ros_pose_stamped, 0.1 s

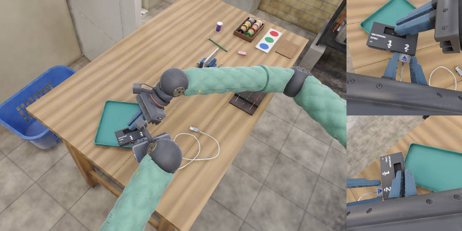R 842 35 904, 26 63 -74, 92 -38 0, 6. L 772 45 895, 62 -25 -74, -37 -93 0, 25. Camera 473 314 1614, 34 -47 -82, -73 -68 8
right_pose: {position: {x: 0.8417, y: 0.0347, z: 0.9036}, orientation: {x: -0.774, y: -0.519, z: -0.303, w: 0.201}}
right_gripper: {position: 0.0056}
left_pose: {position: {x: 0.7718, y: 0.0449, z: 0.8952}, orientation: {x: 0.915, y: -0.177, z: 0.355, w: 0.069}}
left_gripper: {position: 0.0249}

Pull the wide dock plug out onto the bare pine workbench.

right_pose: {position: {x: 0.8415, y: 0.0348, z: 0.9039}, orientation: {x: -0.774, y: -0.518, z: -0.303, w: 0.202}}
right_gripper: {position: 0.0000}
left_pose: {position: {x: 0.7677, y: 0.0468, z: 0.8946}, orientation: {x: 0.916, y: -0.177, z: 0.354, w: 0.070}}
left_gripper: {position: 0.0003}
